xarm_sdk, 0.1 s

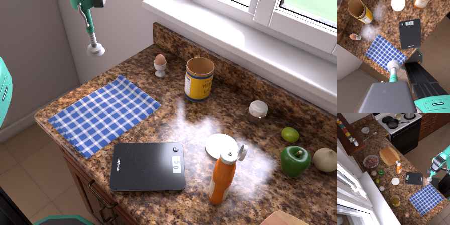R 328 259 334, 3 5 -100, -6 -100 -5, 40. Camera 477 -347 769, 4 67 -74, 100 -4 2
arm.set_servo_cartesian([327.7, 259.0, 333.7, -177.1, -1.6, -3.7])
arm.set_gripper_position(850)

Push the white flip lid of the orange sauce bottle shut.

arm.set_servo_cartesian([375.3, 229.0, 328.2, -176.9, -3.8, -4.7])
